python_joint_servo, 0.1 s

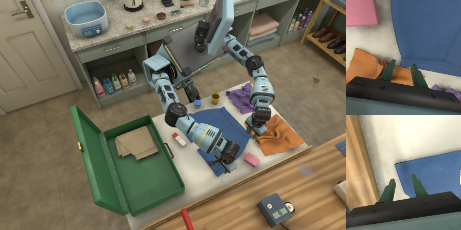R joints 133 26 -114 51 -69 83 -65, 673 -288 48, -4 1 -100, -100 6 4, 43. L joints 132 -6 -112 43 -65 83 -49, 627 -15 51, -4 0 -100, -100 9 4, 42. Torso joints 320. Base. Camera 929 -781 1240, -47 34 -81, 61 79 -3
right.servo_j([2.320, 0.456, -1.998, 0.890, -1.202, 1.441, -1.140])
right.gripper.move(0.043)
left.servo_j([2.302, -0.112, -1.958, 0.757, -1.132, 1.442, -0.855])
left.gripper.move(0.042)
torso.move(0.320)
base.move(0.000, 0.000, 0.000)

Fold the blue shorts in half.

right.servo_j([2.304, 0.460, -1.999, 0.898, -1.209, 1.422, -1.135])
left.servo_j([2.279, -0.113, -1.965, 0.755, -1.143, 1.422, -0.856])
